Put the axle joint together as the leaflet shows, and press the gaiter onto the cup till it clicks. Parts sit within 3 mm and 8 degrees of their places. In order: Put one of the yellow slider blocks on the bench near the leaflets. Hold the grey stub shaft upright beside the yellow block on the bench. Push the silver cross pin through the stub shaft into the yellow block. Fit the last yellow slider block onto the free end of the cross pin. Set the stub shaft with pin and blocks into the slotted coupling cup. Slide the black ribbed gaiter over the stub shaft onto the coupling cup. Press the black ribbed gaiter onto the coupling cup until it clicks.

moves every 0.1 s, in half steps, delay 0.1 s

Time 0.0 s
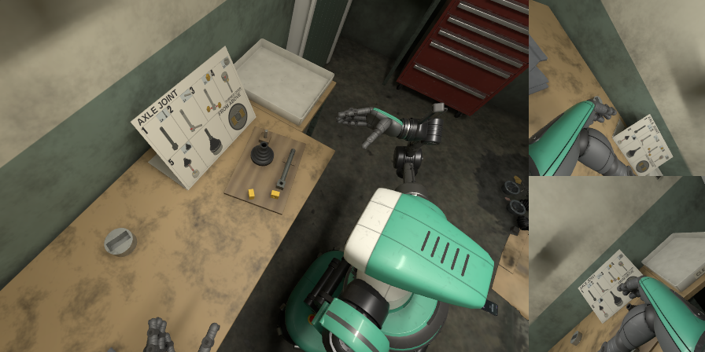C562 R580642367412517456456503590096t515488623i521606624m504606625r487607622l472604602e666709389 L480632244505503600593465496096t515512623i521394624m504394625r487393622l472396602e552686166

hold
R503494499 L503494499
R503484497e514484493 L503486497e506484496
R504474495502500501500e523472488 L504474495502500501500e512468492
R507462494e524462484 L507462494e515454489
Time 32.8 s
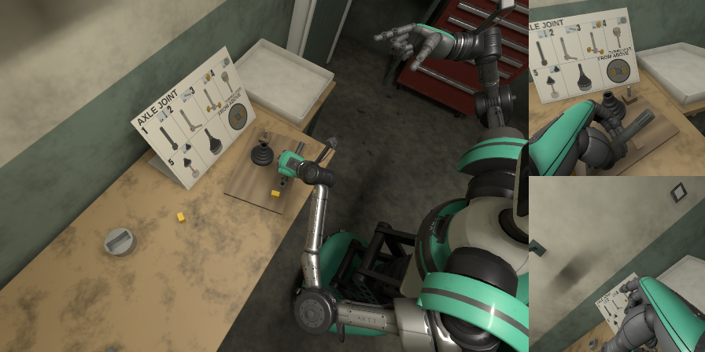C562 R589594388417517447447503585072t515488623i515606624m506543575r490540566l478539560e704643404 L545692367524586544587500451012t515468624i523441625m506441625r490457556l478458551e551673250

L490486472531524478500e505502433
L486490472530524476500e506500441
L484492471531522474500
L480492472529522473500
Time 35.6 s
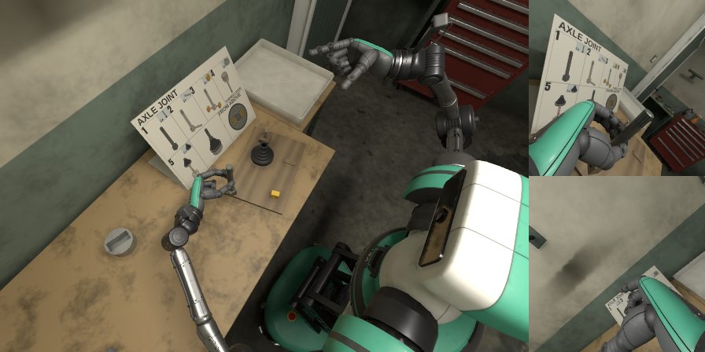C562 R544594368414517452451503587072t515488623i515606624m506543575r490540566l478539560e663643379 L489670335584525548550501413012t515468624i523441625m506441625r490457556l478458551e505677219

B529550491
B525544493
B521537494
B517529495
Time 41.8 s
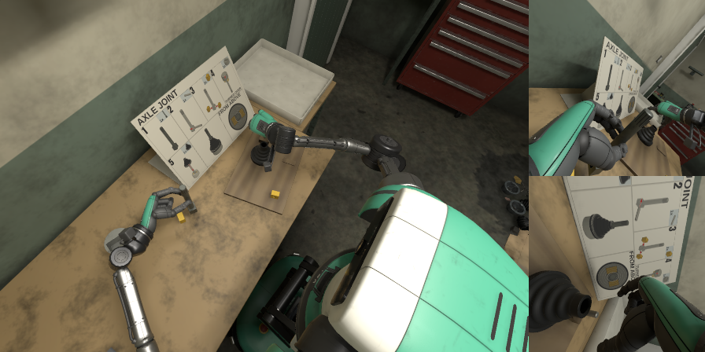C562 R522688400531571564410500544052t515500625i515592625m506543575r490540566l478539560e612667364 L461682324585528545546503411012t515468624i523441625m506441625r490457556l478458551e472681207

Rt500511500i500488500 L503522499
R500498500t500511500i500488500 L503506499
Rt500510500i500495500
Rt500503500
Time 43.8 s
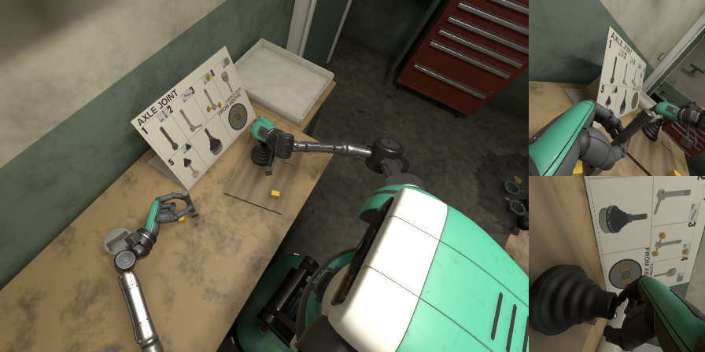C562 R524698402531570564410501543021t515521624i515572625m507543574r490540566l479539560e615668362 L462688323585529545546503411012t515468624i523441625m506441625r490457556l478458551e474683207

hold
hold
Rt500506500i500496500 Lt502479493
hold
Rt500505500i500496500
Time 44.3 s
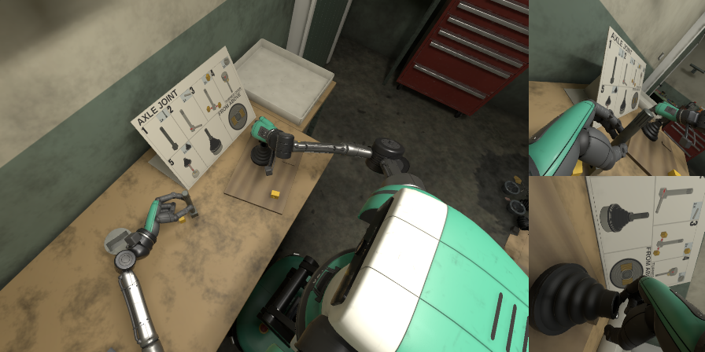C562 R524698403531570564410501543017t515524625i515570625m507543574r490540566l479539560e615668362 L462688323585529545546503411012t515468624i523441625m506441625r490457556l478458551e474683207

Rt500505500i500496500
Rt500504500i500496500
Rt500504500i500496500
Rt500504500i500496500
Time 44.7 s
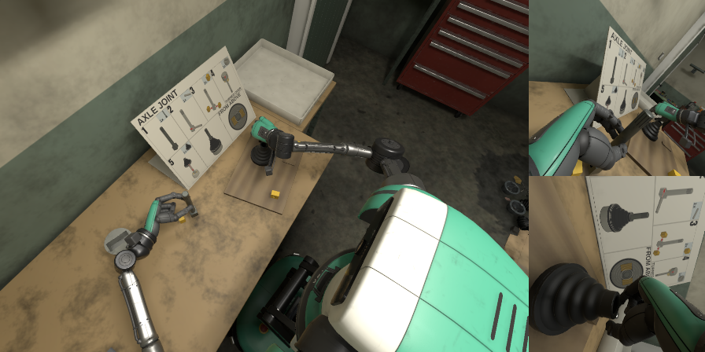C562 R524698403531570564410501543009t515530625i515566625m507543574r490540566l479539560e615668362 L462688323585529545546503411012t515469624i523441624m506441625r490457556l478458551e474683207

Rt500504500i500495500
Rt500505500i500495500
Rt500505500i501495500
Rt500505500i501495500
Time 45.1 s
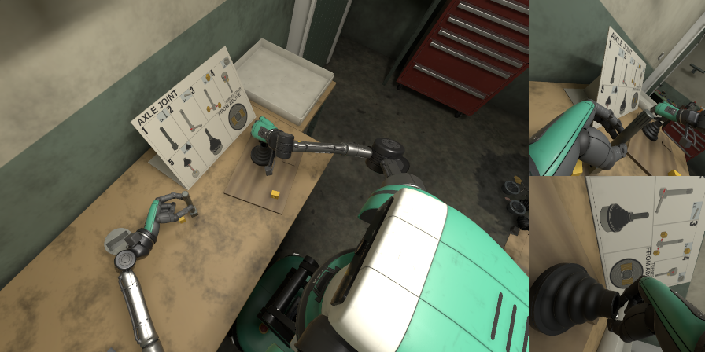C562 R524698403531570564410501543002t515535625i515560626m507543574r490540566l479539560e615668362 L462688323585529545546503411012t515469624i523441624m506441625r490457556l478458551e474683207

Rt500504498i501495498r500500499
Rt501512495i502488495m500500497r500500497l500500498
Rt502520492i503481492l501500497
Rt502521492i503481492m500500497r500500497
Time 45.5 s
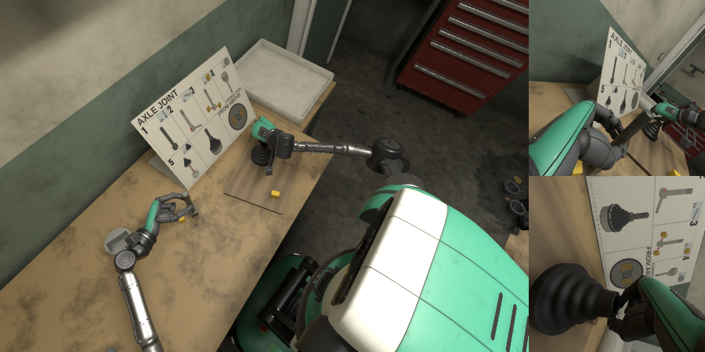C562 R524698403531570564410501543000t515536624i516558625m507543573r490540564l478539559e615668362 L462688323585529545546503411012t515469624i523441624m506441625r490457556l478458551e474683207

Rm500500497r500500497l501501497
Rm500500497r500500497
Rm500500497r500500497l500500498
Rm500500497r500500497l500500498
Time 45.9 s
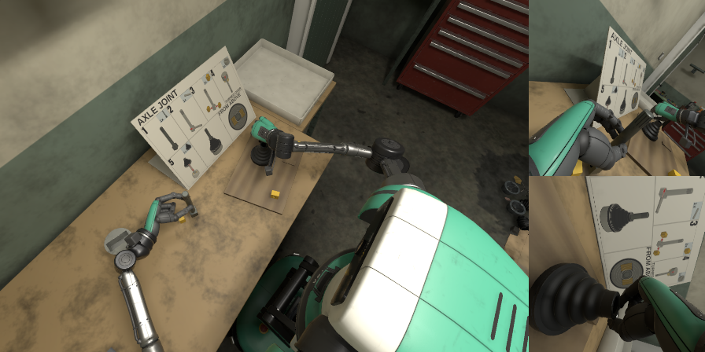C562 R524698403531570564410501543000t515537624i516558625m507544569r490540561l479540555e615668362 L462688323585529545546503411012t515469624i523441624m506441625r490457556l478458551e474683207

R501486498
R501466498m500500497r500501498l500501498
R493448497499502502500
R481442494496502505500t503520492m500500497r500501498l500501498
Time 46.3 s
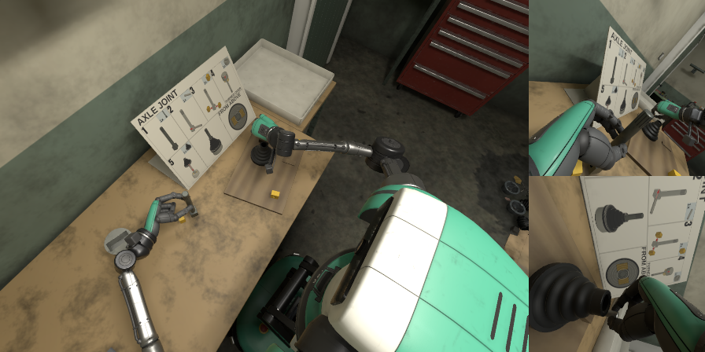C562 R524694403531570564410500543000t515537624i516558625m507544566r490541558l479540553e615667363 L462688323585529545546503411012t515469624i523441624m506441625r490457556l478458551e474683207

R456454486490504509500
R422478473483506514500e419520500
R400492464477510523500m500501499r499501499l500501499e403526493
R393498456473512528500e400526483
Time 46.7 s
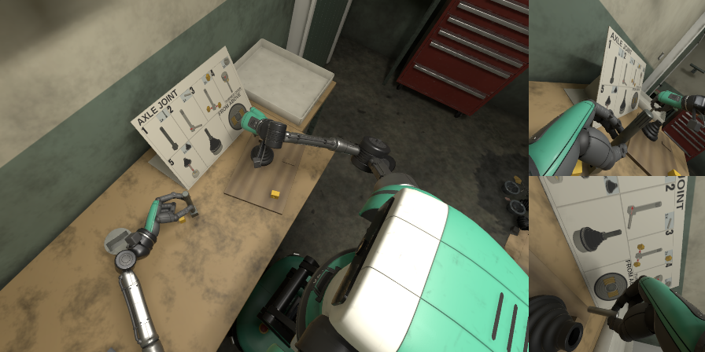C562 R511687398527579556412497547000t515537624i516558625m507544563r490541556l478541551e604669363 L462688323585529545546503411012t515469624i523441624m506441625r490457556l478458551e474683207

R409502448470514530500
R438506436467514536500
R469512430465516537500
R489514428462516538500
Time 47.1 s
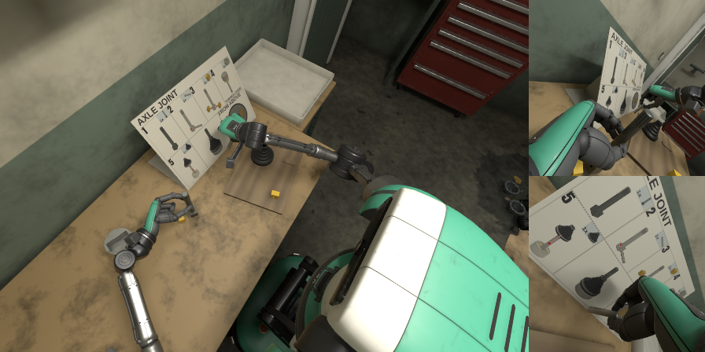C562 R493689385511594533419489558000t515537624i516558625m507545563r490542556l478542551e587675359 L461688323585529545546503411012t515469624i523441624m506441625r490457556l478458551e474683207

R498516428462516538500
R499518426462516538500
R499520426463516536500
R498520428463516536500
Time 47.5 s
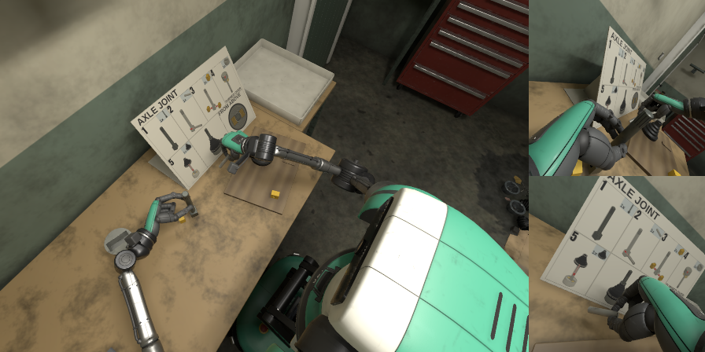C562 R491693368485599505431486571000t515537624i516558625m507545563r490542556l478542551e591685352 L462688323585529545546503411012t515469624i523441624m506441625r490457556l478458551e474683207

R498520428463516536500e537546455
R499520426462516538500e540544447 Lt504479492
R499520426463516536500
R498520428463516536500
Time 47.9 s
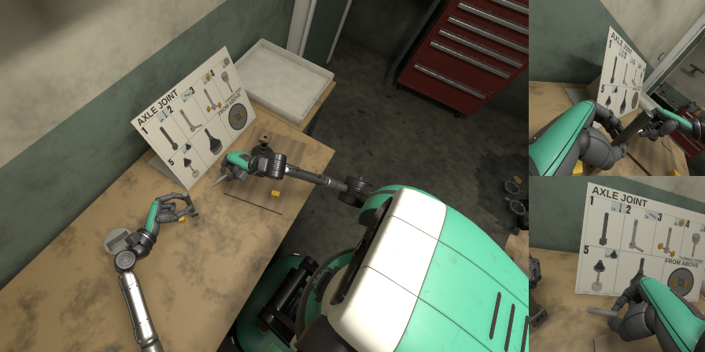C562 R489698351457589482445490583000t515537624i516558625m507545563r490542556l478542551e599695342 L462688323585529545546503411012t515469624i523441624m506441625r490457556l478458551e474683207

R497524436467514532500
R494528447475512524500
R490532463485508515500
R483536478
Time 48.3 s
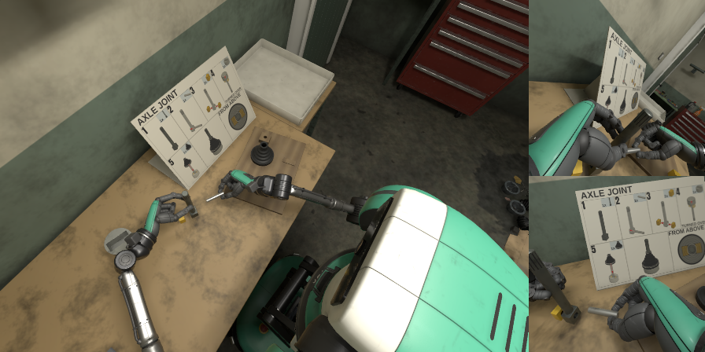C562 R487703338438572470455498589000t515537624i516558625m507545563r490542556l478542551e606703327 L462687323585529545546503411012t515468624i523441624m506441625r490457556l478458551e474683207

R485530489499500502500
hold
hold
hold
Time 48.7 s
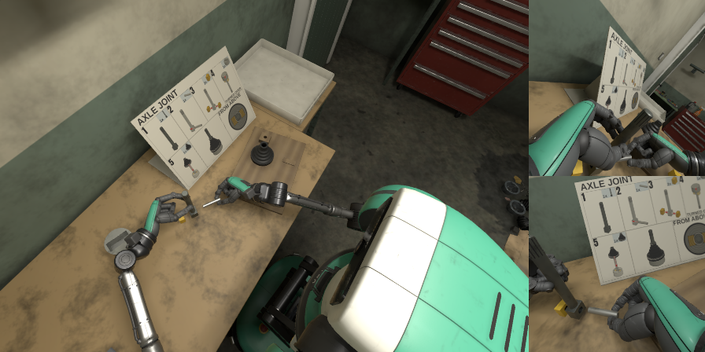C562 R485708336436571469455498589000t515537624i516558625m507545563r490542556l478542551e606705322 L462688323585529545546503411012t515468624i523441624m506441625r490457556l478458551e474683207

hold
R494508498499500502500 L500504500
R487518494498498504500 L500510500500498500500
R483522493498498506500 L502512501499498502500
R485518494 L502508501499498502500
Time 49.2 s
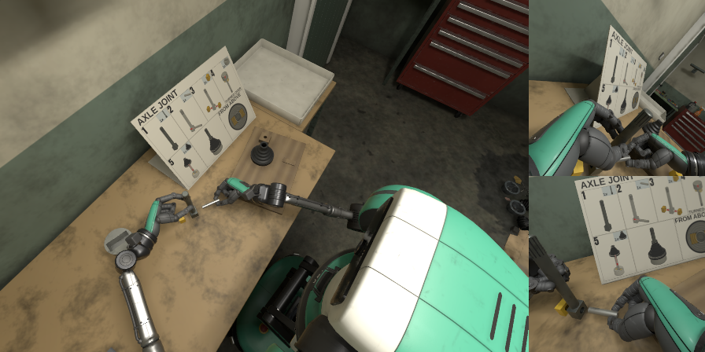C562 R483710335436570469454498589000t515537624i516558625m507545563r490542556l478542551e606705321 L462689323585529545546503411012t515468624i523441625m506441625r490457556l478458551e474683207

R493510497499500502500 L502504501
R497506497497500501500
hold
hold
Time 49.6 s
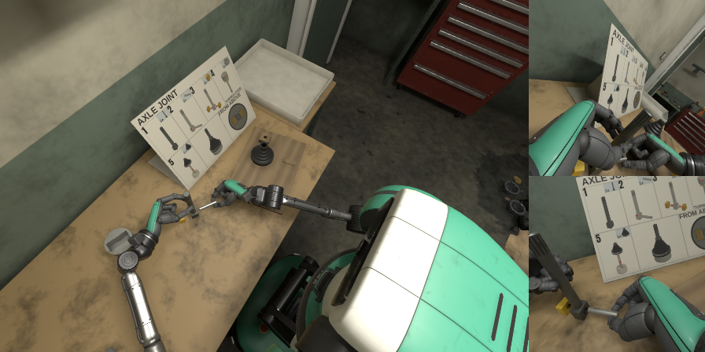C562 R481712334435569468454498589000t515537624i516558625m507545563r490542556l478542550e605705320 L462690324584530546547504412012t515468624i523441625m506441625r490457556l478458551e475684207

R496508494
R491512492497498503500
R487512490
R485512489
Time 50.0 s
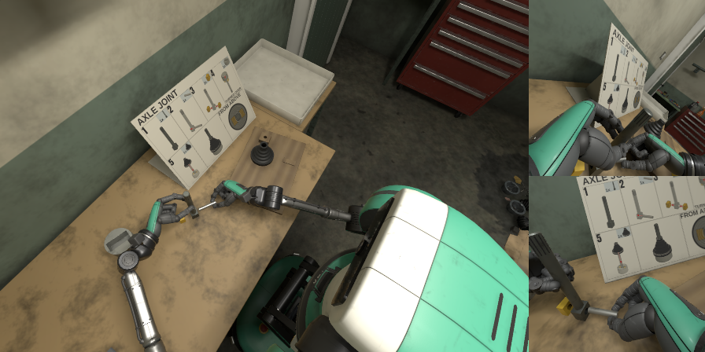C562 R481712334435568468454498589000t515537624i516558625m507545563r490542556l478542550e605706320 L462690323584530546547504412012t516468624i523441625m506441625r490457556l478458551e475684207

R483512488
R485512489497500503500
R487508494 Lt502479493i499509497
R491504496
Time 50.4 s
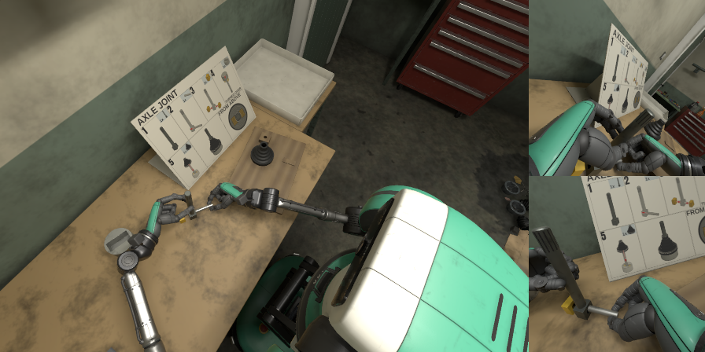C562 R478713332435568468454498589000t515537624i516558625m507545563r490542556l478542550e602706319 L462690323584530546547504412012t516468624i523441625m506442625r490457556l478458551e475684207

R493504497
Re499498506
hold
hold
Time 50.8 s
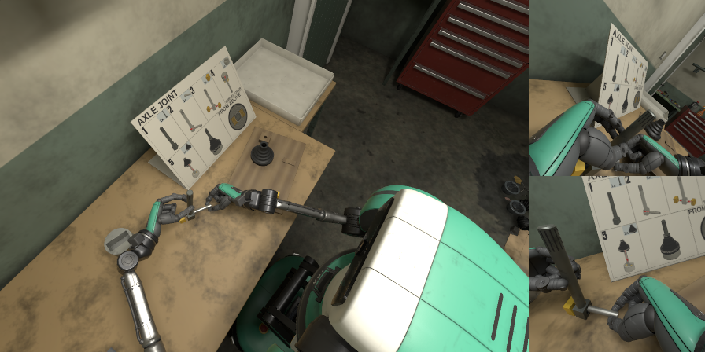C562 R477713331434568468454498589000t515537624i516558625m507545563r490542556l478542550e601706319 L462690323584530546547504412012t516468624i523441625m506442625r490457556l478458551e474684207

R507504503
R516504509 Lt501479492i499510496m499508497
R520506513
R520506515
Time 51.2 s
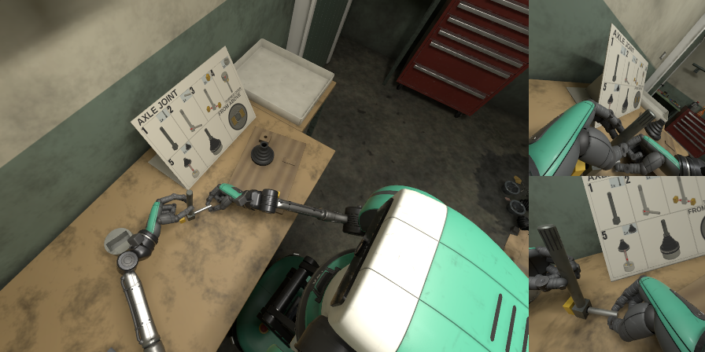C562 R478713332434568467454498589000t515537624i516558625m507545563r490542556l478542550e603706319 L462690323584530546547504412012t516468624i523441625m506442625r490457556l478458551e474684207

R513506510t504520492r500501500
hold
hold
R503508503496500505500
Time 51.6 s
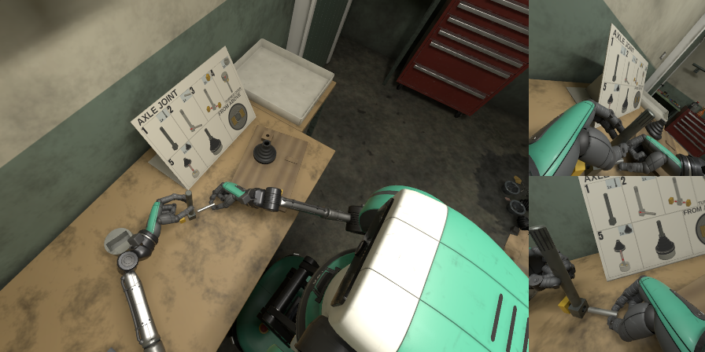C562 R480713333434568467453498588000t516537624i516558625m507545563r490542556l478542550e605706320 L462690323584530546547504412012t516468624i524441625m505441625r490457556l478458551e474684207

R503510503494500508500
R504512502492502508500
R502514501492502508500
R500516500492500509500
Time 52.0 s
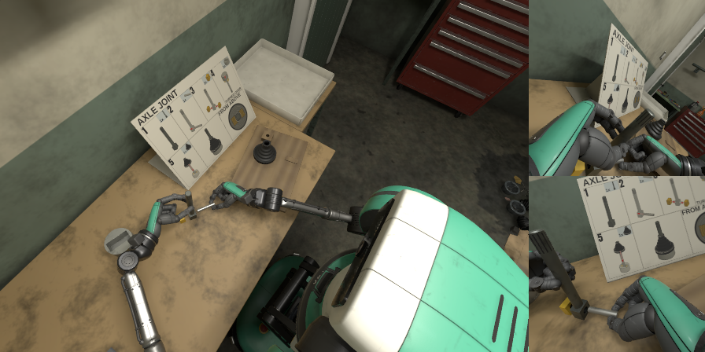C562 R480713333432565467454497589000t516537624i516558625m507545563r490543556l479542550e606706319 L462690323584530546547504412012t516468624i524441625m505441625r490457556l478458551e475684207

R500518500491500511500
hold
Rt501520492
hold
